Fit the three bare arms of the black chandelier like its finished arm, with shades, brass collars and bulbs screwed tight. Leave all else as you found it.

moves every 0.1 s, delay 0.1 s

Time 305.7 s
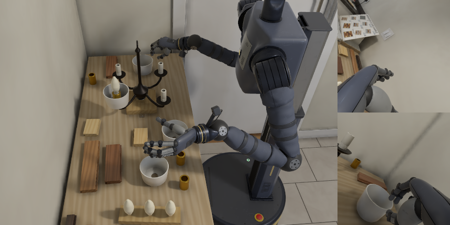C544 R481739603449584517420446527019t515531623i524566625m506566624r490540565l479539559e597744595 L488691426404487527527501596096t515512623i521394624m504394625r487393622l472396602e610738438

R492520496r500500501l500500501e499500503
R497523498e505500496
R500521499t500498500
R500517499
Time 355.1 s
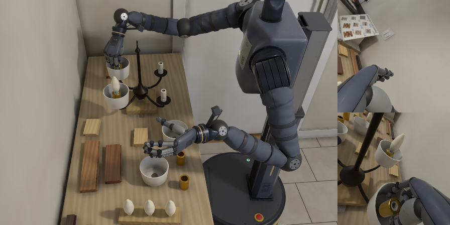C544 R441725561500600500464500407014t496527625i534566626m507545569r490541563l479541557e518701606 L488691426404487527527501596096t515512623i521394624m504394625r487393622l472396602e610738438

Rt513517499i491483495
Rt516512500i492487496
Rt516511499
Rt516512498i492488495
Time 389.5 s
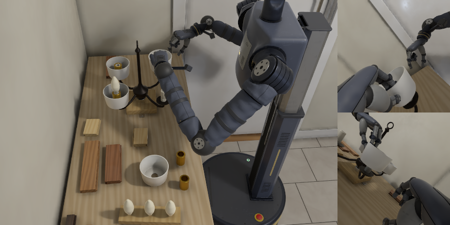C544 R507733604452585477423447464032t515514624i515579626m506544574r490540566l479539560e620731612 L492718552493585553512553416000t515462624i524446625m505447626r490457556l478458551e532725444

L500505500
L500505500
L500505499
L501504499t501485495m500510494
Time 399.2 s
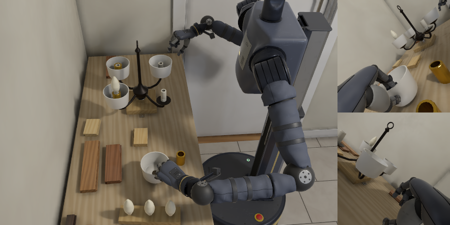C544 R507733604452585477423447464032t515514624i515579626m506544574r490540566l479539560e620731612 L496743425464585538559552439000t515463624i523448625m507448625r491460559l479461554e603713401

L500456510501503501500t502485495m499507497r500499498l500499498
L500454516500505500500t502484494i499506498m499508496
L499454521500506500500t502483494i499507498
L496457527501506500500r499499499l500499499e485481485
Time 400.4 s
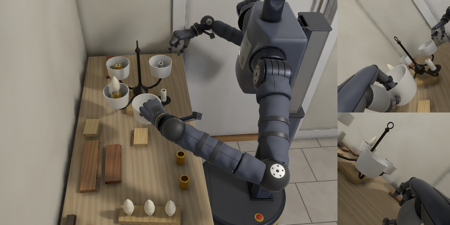C544 R507733604452585477423447464032t515514624i515579626m506544574r490540566l479539560e620731612 L484707467477585547539552424000t515463624i524449626m507448625r490457556l478458550e570697390

L505494550501509501500
L513494549501510500500
L519495546501510500500
L522497543501510501500
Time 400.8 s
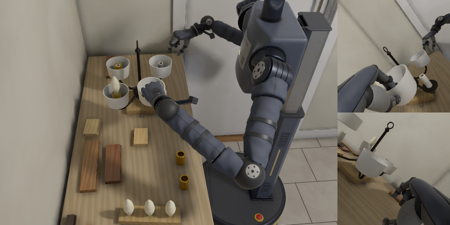C544 R507733604452585477423447464032t515514624i515579626m506544574r490540566l479539560e620731612 L489705488484585550527552419000t515463624i524449626m507448625r490457556l478458550e558704397

L520499536500509501500
L516501529500507500500
L511505519501506500500
L507507511501504500500
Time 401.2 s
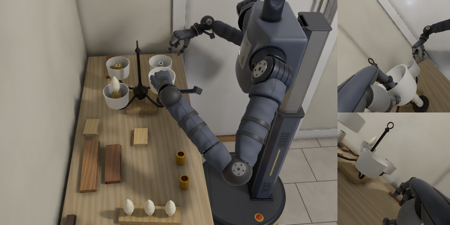C544 R507733604452585477423447464032t515514624i515579626m506544574r490540566l479539560e620731612 L496706502490585551517552416000t515463624i524449626m507448625r490457556l478458550e552708403

L503505504501502500500
L501501501t503482493i498505498
hold
hold
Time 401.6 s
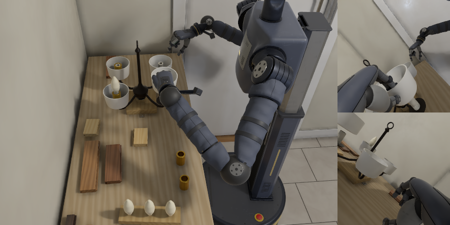C544 R507733604452585477423447464032t515514624i515579626m506544574r490540566l479539560e620731612 L497708503491585552516553416000t515463624i524448626m507448625r490457556l478458550e552709403

L500500500
L500502499
L500504499
L499504499
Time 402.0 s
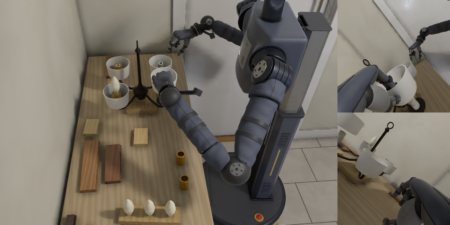C544 R507733604452585477423447464032t515514624i515579626m506544574r490540566l479539560e620731612 L497709503491585552516553417000t515462624i524448626m507448625r490457556l478458550e553709403

L499504499
L500505499
L500505499
L500504499
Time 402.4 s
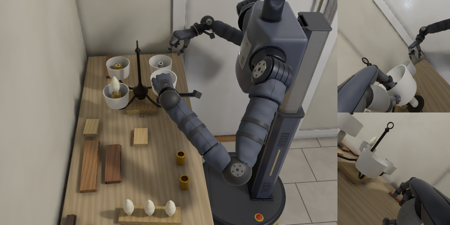C544 R507733604452585477423447464032t515514624i515579626m506544574r490540566l479539560e620731612 L496711502491585552516553417000t515462624i524448626m507448625r490457556l478458550e554710403

L500504499
L500505500
L500505500
L500505500
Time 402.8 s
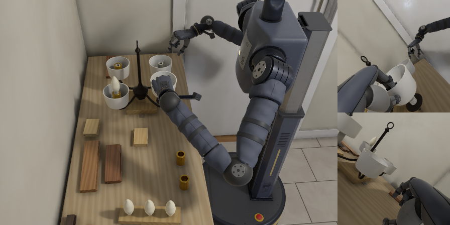C544 R507733604452585477423447464032t515514624i515579626m506544574r490540566l479539560e620731612 L496713502491585552516553417000t515462624i524448626m507448625r490457556l478458550e554711404

L500504500
L500504500
L500505499
L500505499
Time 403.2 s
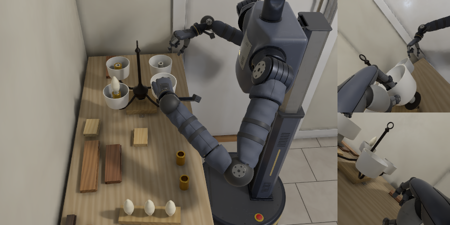C544 R507733604452585477423447464032t515514624i515579626m506544574r490540566l479539560e620731612 L496716502491585552516553417000t515462624i524448626m507448625r490457556l478458550e555712404

L500504500
L501504500
L501505500
L500505499
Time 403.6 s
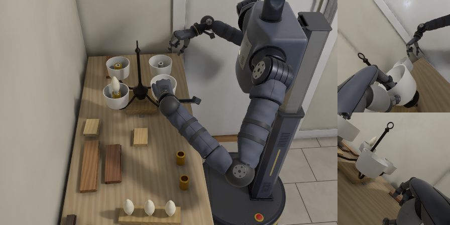C544 R507733604452585477423447464032t515514624i515579626m506544574r490540566l479539560e620731612 L496718502491585552516553417000t515462624i524448626m507448625r490457556l478458550e556713404

L500505499
L500504500
L500504500
L500505500
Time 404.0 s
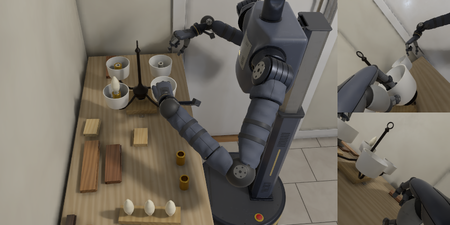C544 R507733604452585477423447464032t515514624i515579626m506544574r490540566l479539560e620731612 L496720502491585552516553417000t515462624i523448626m507448625r490457556l478458550e557713404

L501505500
L501505500
L500504499
L500504500
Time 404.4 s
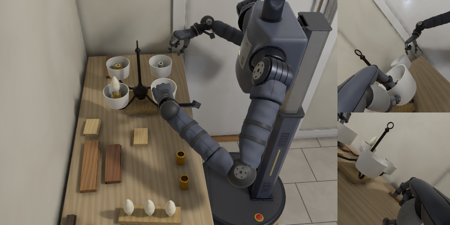C544 R507733604452585477423447464032t515514624i515579626m506544574r490540566l479539560e620731612 L496723502491585552516553417000t515462624i523448626m507448625r490457556l478458550e558714405

L500505500
L500505500
L500504500
L500505499
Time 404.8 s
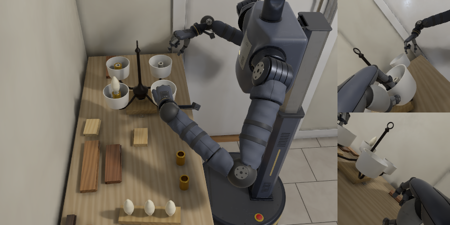C544 R507733604452585477423447464032t515514624i515579626m506544574r490540566l479539560e620731612 L496725502491585552516553417000t515462624i523448626m507448625r490457556l478458550e559715405

L501504499
L500499500
Li499505498m499509496
hold
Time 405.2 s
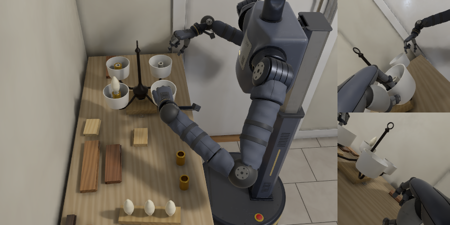C544 R507733604452585477423447464032t515514624i515579626m506544574r490540566l479539560e620731612 L496725502491585552516553417000t515462624i524448626m507448625r490457556l478458550e559715405

hold
hold
hold
L500500500t502486495i499504498m498507496
Lt501495499i500502500m499503499
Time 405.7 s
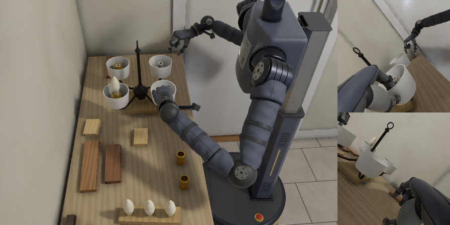C544 R507733604452585477423447464032t515514624i515579626m506544574r490540566l479539560e620731612 L496725502491585552516553417000t516462624i524448626m507448626r490457556l478458550e559715405

Lt500501500i500499500m500499500
Lt500502500i500498500m501498500
Lt500503500i500494501m501497500
Lt500504500i500495500m500496500
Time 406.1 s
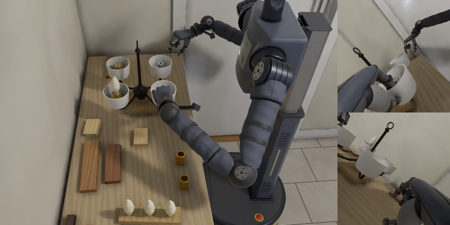C544 R507733604452585477423447464032t515514624i515579626m506544574r490540566l479539560e620731612 L496725502491585552516553417004t515464624i524445626m508445626r490457556l478458550e559715405

Lt500511500i501488499m500488499r500501502l500501501
Lt500512500i500484498m500484499r500502506l501502505
Lt500508500i499487499m499486499r500501505l500502504
Li499495500m499494500r500501503l501501506
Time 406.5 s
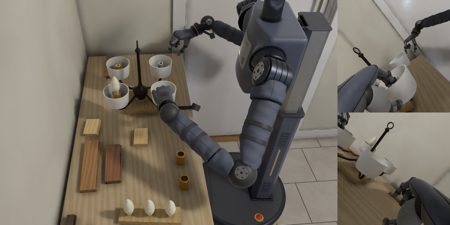C544 R507733604452585477423447464032t515514624i515579626m506544574r490540566l479539560e620731612 L496725502491585552516553417032t515476624i524429625m507430625r490459560l478460554e559715405

Lt500501500m499500500r500500502l500501504
Lr500500502l501501504
Li500501500r500500502l500500502
Lr500500502
L501499500r500500502l500500501
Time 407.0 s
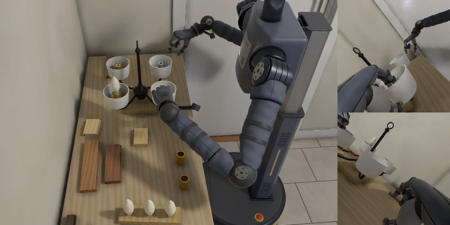C544 R507733604452585477423447464032t515514624i515579626m506544574r490540566l479539560e620731612 L496725502491585552516553417032t515477624i524429625m506430625r490459564l479461559e559715405

L501493500r500500502
L500486499
L501478496r500501501
L503474492
